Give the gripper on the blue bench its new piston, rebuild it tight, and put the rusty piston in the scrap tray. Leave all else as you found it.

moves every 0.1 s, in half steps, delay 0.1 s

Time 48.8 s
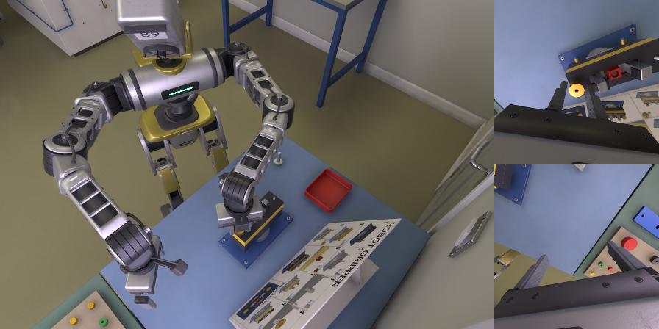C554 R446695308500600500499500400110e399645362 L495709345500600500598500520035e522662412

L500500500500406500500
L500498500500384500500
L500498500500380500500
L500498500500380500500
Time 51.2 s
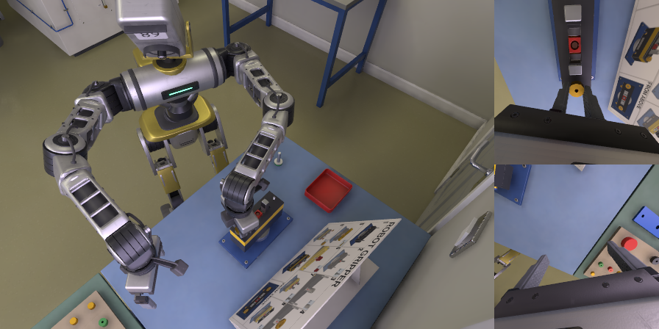C554 R447695308500600500499500400110e399645362 L495709345500600500560500420026e522660412

L500500500500474500500
hold
hold
L500500500500550500510
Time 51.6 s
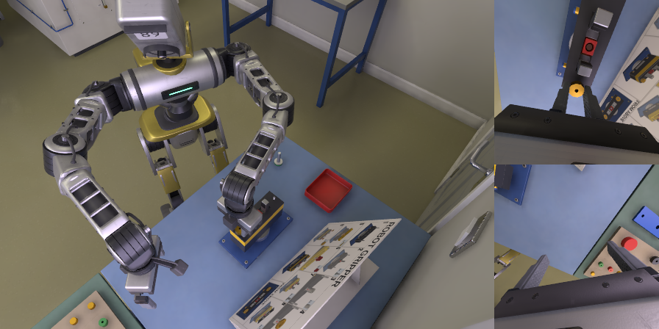C554 R446695308500600500499500400110e399645362 L495709345500600500576500435026e522660412

L500500500500600500509
L500500500500618500500
L500500500500620500500
L500500500500620500500
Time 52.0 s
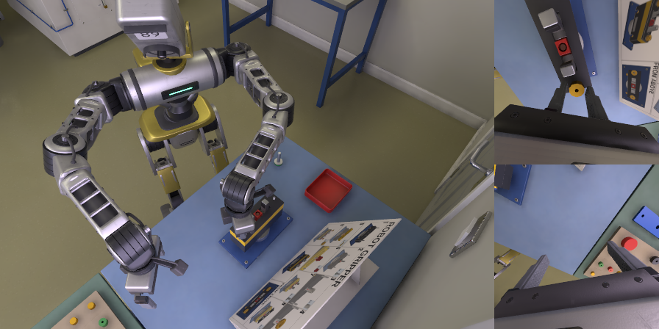C554 R446695308500600500499500400110e399645362 L495709345500600500516500401035e522660412

L500500500500620500500
L500500500500620500500
L500500500500620500500
L500500500500620500500
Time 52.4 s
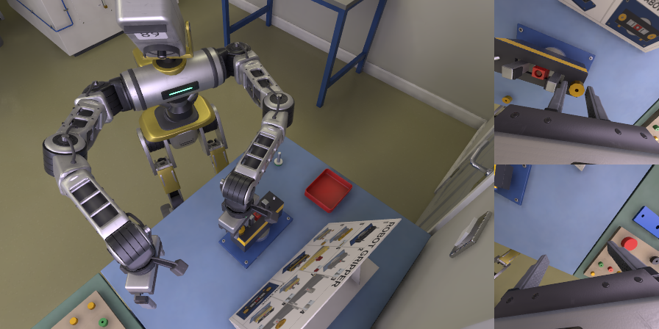C554 R446695308500600500499500400110e399645362 L495709345500600500433500426035e522661412

L500500500500620500500
L500500500500620500500
L500500500500620500500
L500500500500618500500
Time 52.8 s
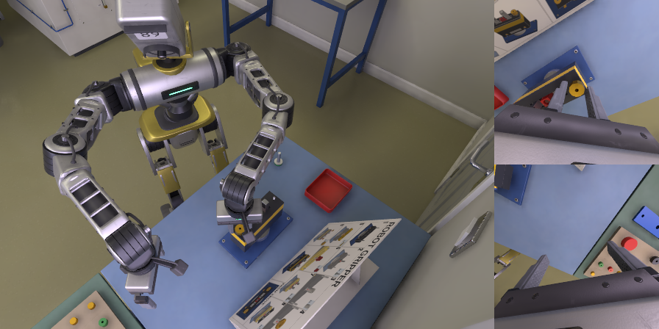C554 R446695308500600500499500400110e399645362 L495708345500600500400500506035e521661412

L500500500500618500500
L500500500500620500500
L500500500500620500500
L500500500500620500500
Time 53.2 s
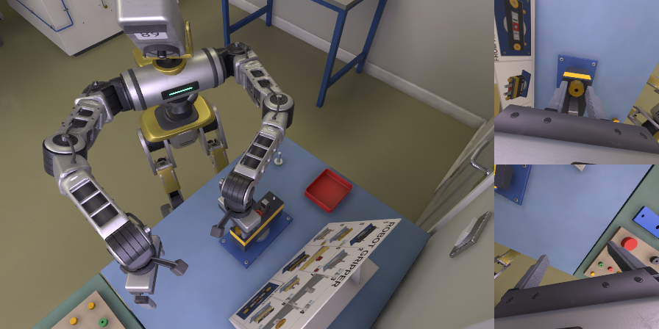C554 R446695308500600500499500400110e399645362 L495708345500600500452500587035e521661412

L500500500500620500500
L500500500500620500500
L500500500501620501500
L500500500501620501500
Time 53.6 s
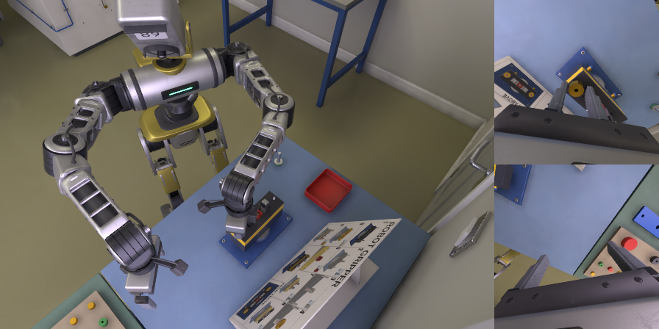C554 R446695308500600500499500400110e399645362 L495708345500600500538500592035e522662412

L500500500500612500500
L500500500500570500500
L500500500500516500479
L500500500500454500500
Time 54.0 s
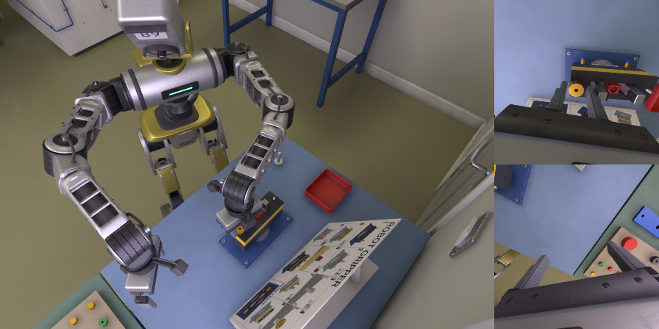C554 R446695308500600500499500400110e399645362 L495708345500600500580500561035e522662412

L500500500500406500500
L500500500500384500500
L500500500500380500500
L500500500500380500500
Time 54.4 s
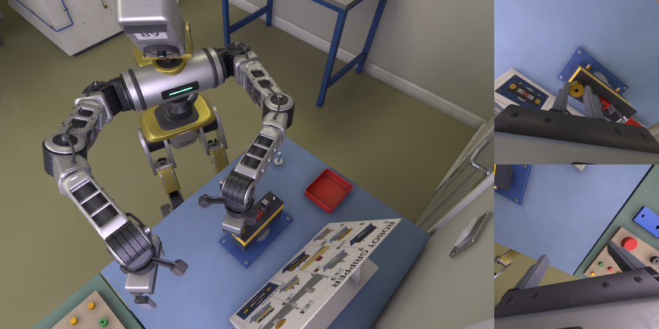C554 R446695308500600500499500400110e399645362 L495708345500600500523500597027e522662412

L500500500500380500500
L500500500500380500500
L501500501500380500500
L501500501500380500500
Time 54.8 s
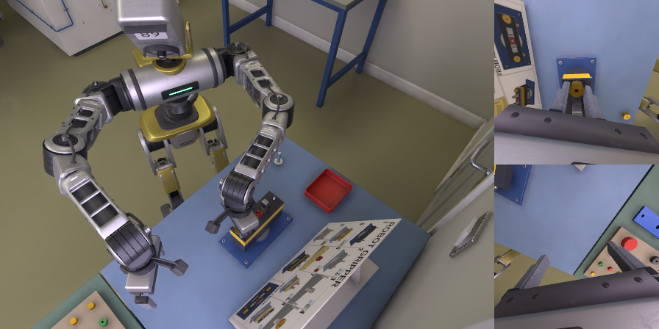C554 R446695308500600500499500400110e399645362 L495708345500600500439500579027e522661412

L501500501500380500500
L501500501500380500500
L501500501500380500500
L500500503500380500500
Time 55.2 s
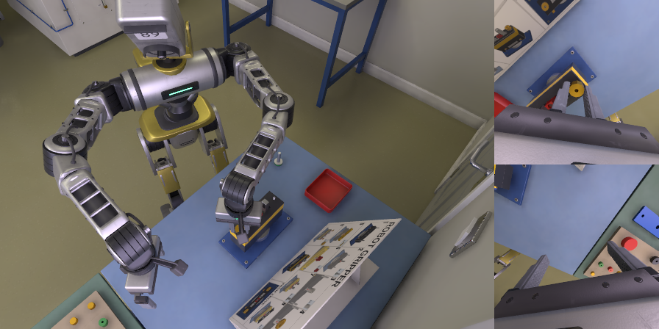C554 R446695308500600500499500400110e399645362 L495708345500600500400500501027e522661412

L499500501500380500500
L499500501500380500500
L499500501500380500500
L499500501500380500500
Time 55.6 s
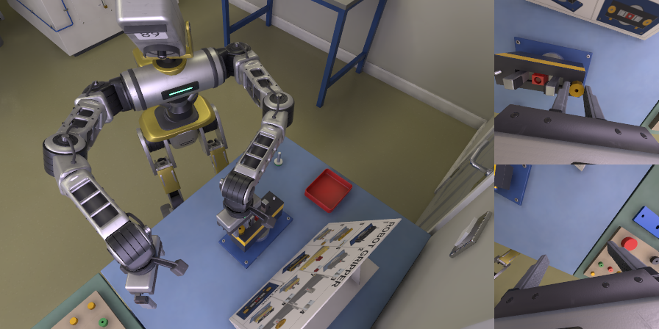C554 R447695308500600500499500400110e399645362 L495708345500600500446500416027e521660412

L499500501500380500500
L499500501500380500500
L499500501499380501500
L499500501499380501500
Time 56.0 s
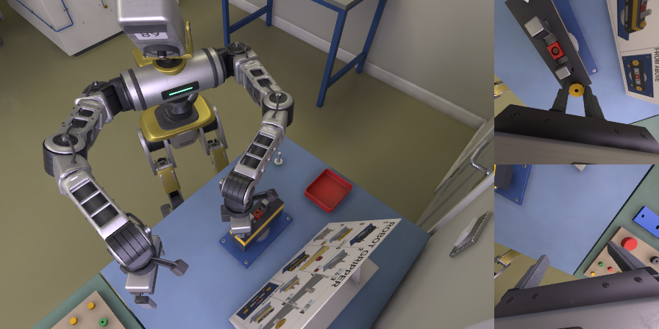C554 R447695308500600500499500400110e399645362 L495708345500600500521500402027e521660412

L499500501500388500500
L500500500500430500500
L500500500500484500510
L500500500500546500508
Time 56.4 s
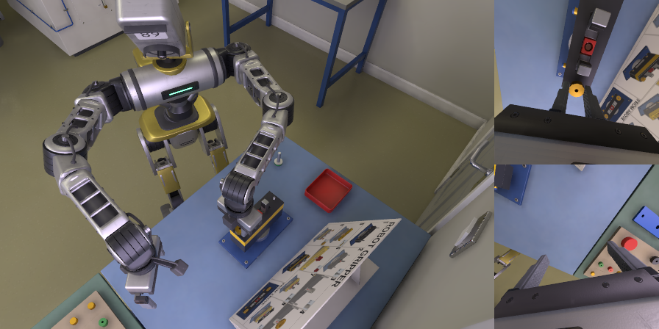C554 R446695308500600500499500400110e399645362 L495708345500600500575500434028e521660412

L500500500500594500500
L500500500500616500500
L500500500500620500500
L500500500500620500500
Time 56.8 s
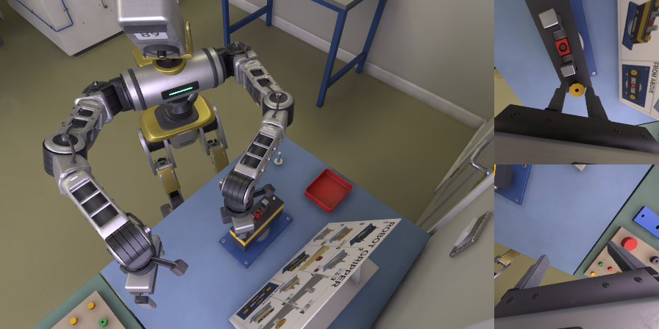C554 R446695308500600500499500400110e399645362 L495708345500600500505500400035e522660412

L500500500500620500500
L500500500500620500500
L501500499500618500500
L501500499500618500500
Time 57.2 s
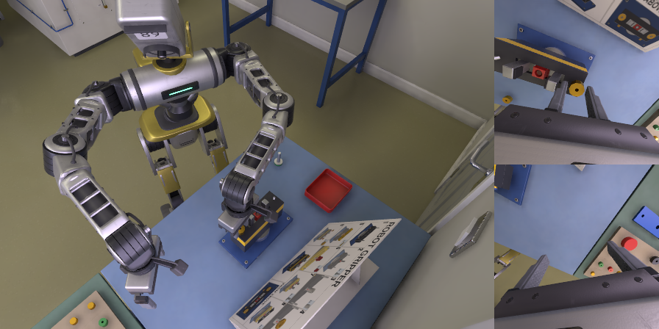C554 R446695308500600500499500400110e399645362 L495708345500600500433500426035e522660412

L500500500500620500500
L499500501500620500500
L500500500500620500500
L500500500500620500500
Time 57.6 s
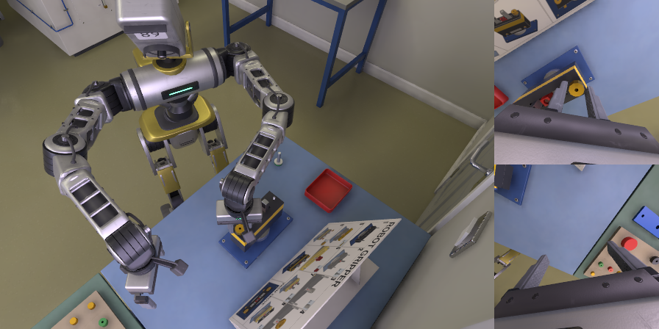C554 R446695308500600500499500400110e399645362 L495708345500600500401500517035e522661412

L500500500500620500500
L500500500500620500500
L500500500500620500500
L500500500500620500500
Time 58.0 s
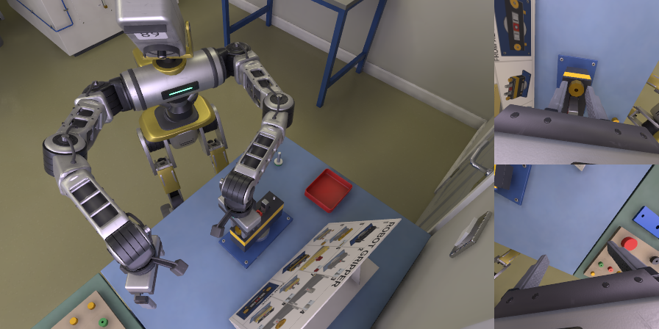C554 R446695308500600500499500400110e399645362 L495708345500600500452500588035e522661412

L500500500500620500500
L500500500500620500500
L500500500500620500500
L500500500500618500500
